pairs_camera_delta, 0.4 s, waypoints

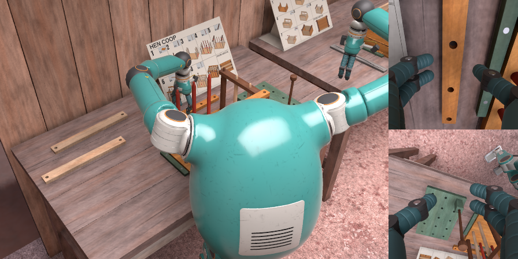R 553 -211 1541, 0 76 65, -48 57 -66, 41, tips 0 -30 145, 12 28 147, -12 29 146. L -48 -96 1838, 0 76 65, 64 50 -58, 49, tips 0 33 146, 12 -32 147, -12 -32 147. Base. Camera 1179, -1 -76 -65

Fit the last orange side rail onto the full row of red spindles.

R: position x=+0 y=+0 z=+0 grip=+1 thumb thumb_x=+0 thumb_y=+0 thumb_z=+0 index index_x=+0 index_y=+1 index_z=+0 middle middle_x=+0 middle_y=+1 middle_z=+0 | L: position x=+2 y=+20 z=+23 rotation rx=+0.4 ry=+0.5 rz=+0.5 grip=-15 thumb thumb_x=+0 thumb_y=-7 thumb_z=+0 index index_x=+0 index_y=+9 index_z=+0 middle middle_x=+0 middle_y=+9 middle_z=+0 | base forward=+0 left=+0 turn_left=+0.0
